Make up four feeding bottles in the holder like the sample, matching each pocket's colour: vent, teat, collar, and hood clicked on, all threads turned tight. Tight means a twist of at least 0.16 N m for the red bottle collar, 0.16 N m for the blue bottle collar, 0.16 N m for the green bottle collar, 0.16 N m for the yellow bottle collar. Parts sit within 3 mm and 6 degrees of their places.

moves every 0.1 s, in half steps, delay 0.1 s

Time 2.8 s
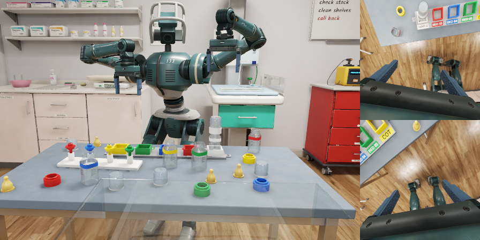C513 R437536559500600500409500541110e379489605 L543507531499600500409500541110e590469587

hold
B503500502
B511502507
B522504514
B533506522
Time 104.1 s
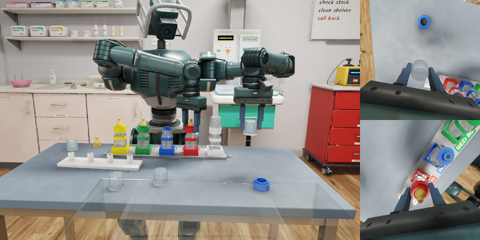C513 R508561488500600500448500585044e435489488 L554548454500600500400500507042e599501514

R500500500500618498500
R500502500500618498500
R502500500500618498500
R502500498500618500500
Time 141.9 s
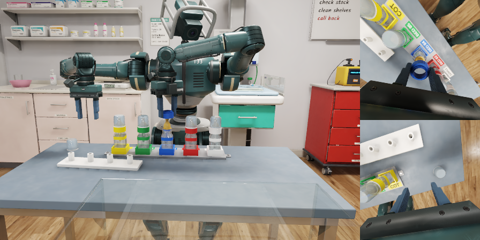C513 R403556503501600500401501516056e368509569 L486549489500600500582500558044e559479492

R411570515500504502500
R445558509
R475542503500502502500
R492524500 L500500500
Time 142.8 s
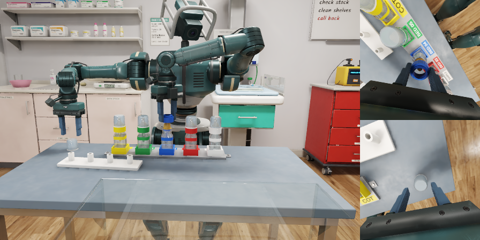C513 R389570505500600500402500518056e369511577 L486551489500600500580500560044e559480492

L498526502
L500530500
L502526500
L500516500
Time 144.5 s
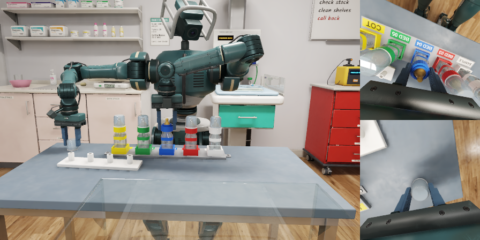C513 R389581506500600500402500518042e369511576 L485559489500600500599500488044e558487489

L498504500502616500500
R498500500500500500494 L498506500502616502500
L498506500502618502500
R500500500 L498506502500616502500
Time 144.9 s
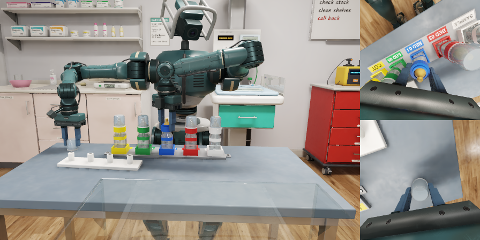C513 R389581506500600500402500518042e369511576 L486559489501600500556500417044e559492488

R502496500 L496504501502616502500e498512498
R517472497500498500500 L496504501502616502500
R536442493500496500500 L498506502502618502500
R562420488500496500500 L498506502502618502500
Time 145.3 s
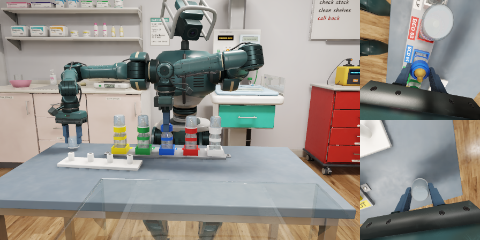C513 R393574505500600500401500516042e369511576 L485559489501600500475500403044e559494487

R580408486500496500500 L498506502502616502500
R587404485500494500500 L497506504502614502500
R589404483500494498500 L497506504502616502500
R589406485500494498500e508456422 L497506504502616502500e504512499
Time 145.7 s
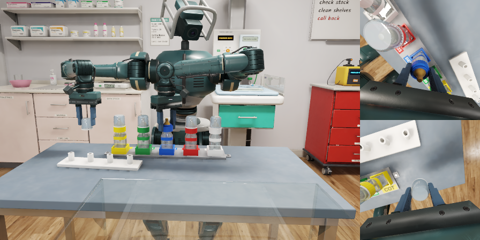C513 R411554502499600499401500513042e369507564 L485559489500600499411500455044e560497487

R587410485e514446421 L497506504502616500500
R572434488500496500500e518452432 L499506504502618500500
R551466492502496498500 L500506502502616502500
R527486495 L500506502504616501500
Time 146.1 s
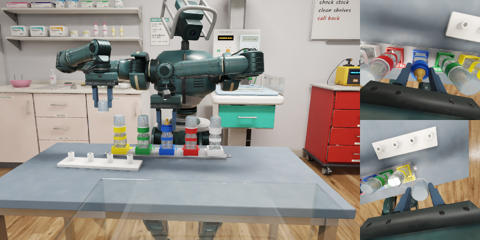C513 R426539500499600500400499509042e372497549 L486559489500600499407501537044e560499487

R509496498 L500504502502618500500
L500504502502618500500
L500504502502608500500
L500504502502568500500
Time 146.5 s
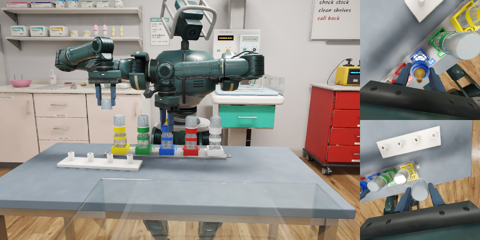C513 R428539500500600500400500509042e372497548 L485559489500600499465501594044e560501486

L500504502502526500500
hold
hold
L500504502502502500510
hold
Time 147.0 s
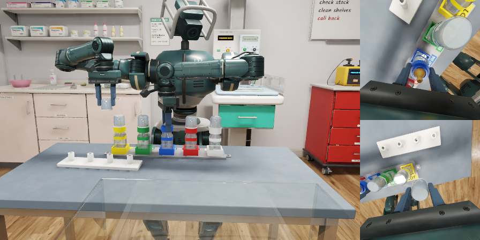C513 R428539500500600500400500509042e372497548 L485559489500600499476501597044e560502486

hold
hold
L500500500500494502500
L500500500500452500500
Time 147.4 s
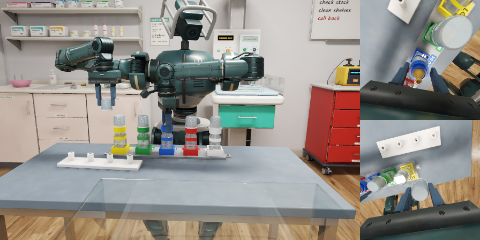C513 R428539500500600500400500509042e372497548 L485560489500600500476500597054e561502486

L498500500500408500500
L498498500500388500500e498486502
L500500500500386500500
L502500500500386500500
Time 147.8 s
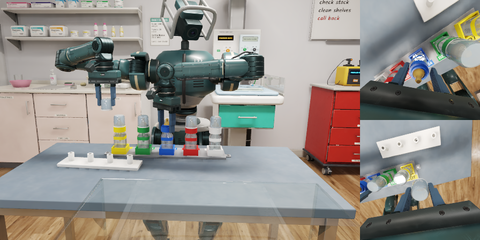C513 R428539500500600500400500509042e372497548 L485560489500600500421500561054e560500487

L500500500500384500500
L500500498500384498500
L500500500500386498500
L500500500500384500500
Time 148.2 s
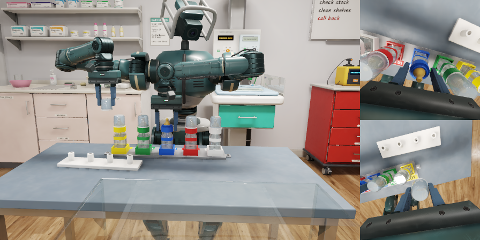C513 R428539500500600500400500509042e372497548 L485560489500600500402500479054e560499487

L500500500500384500500e500484502
L500500500500386500500
L500500500498384500500
L500502502500384500500
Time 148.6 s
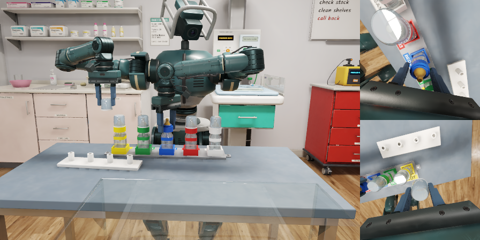C513 R428539500500600500400500509042e372497548 L485560489500600500453500412054e560496487

L500500500500384500500
L500500500500384498500
L500500500500384498500e493480505
L500500500498384500500
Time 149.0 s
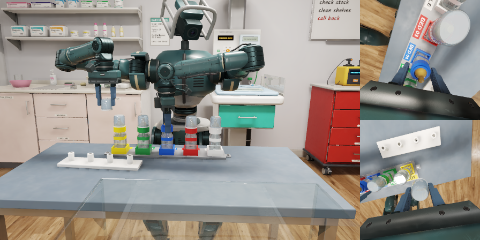C513 R428539500500600500400500509042e372497548 L485560489500600500538500407054e559493488

L500498500498392500500
L500500500500424500500
L500500500500458500483
L500500500500484500500
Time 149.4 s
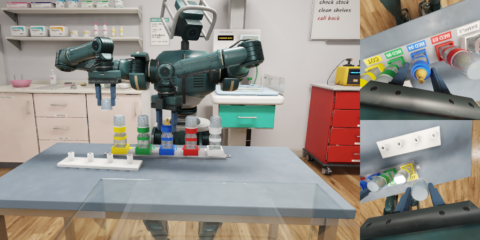C513 R428539500500600500400500509042e372497548 L485560489500600500587500451054e559490488

hold
hold
L500500500500508500500
L500500500500550500500
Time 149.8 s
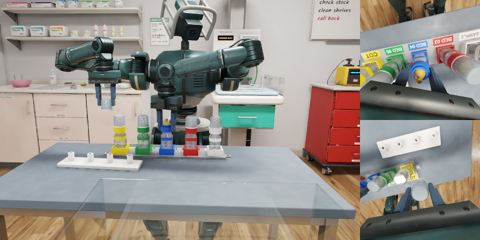C513 R428539500500600500400500509042e372497548 L485560489500600500589500454044e559490488

L500500500500594500490
L500500500502614500500
L500502500502618502500
L498502500500618502500
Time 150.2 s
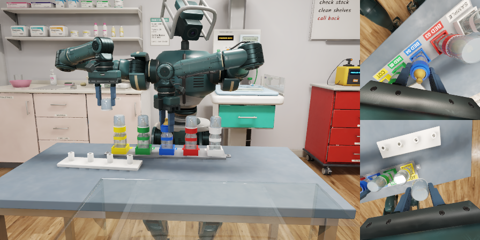C513 R428539500500600500400500509042e372497548 L485560489500600500540500408044e560494488

L498500502500618502500
L498500502500618502500e502508498
L498500500502618502500
L498500500502620500500
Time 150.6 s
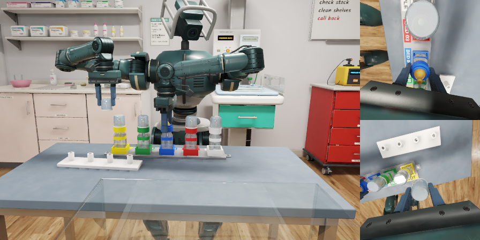C513 R428539499500600500400500509042e372497548 L486560489500600500453500412044e560496487

L498500502502618502500
L498502502502618502500
L498500502502618502500
L498500502502616502500
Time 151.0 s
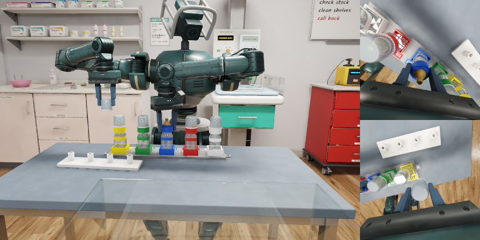C513 R428539500500600500400500509042e372497548 L486560489501600500402501481044e560499487

L498500502502618502500
L498500502502618502500
L498500502502620502500e498506500
L498500502502618502500
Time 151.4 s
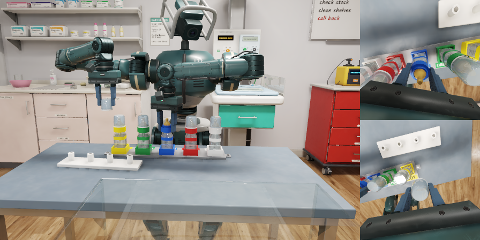C513 R428539499500600500400500509042e372497548 L486560489501600500423501564044e560501486

L498500502502610502500
L498500502502568500500
L498500502502526500500
hold
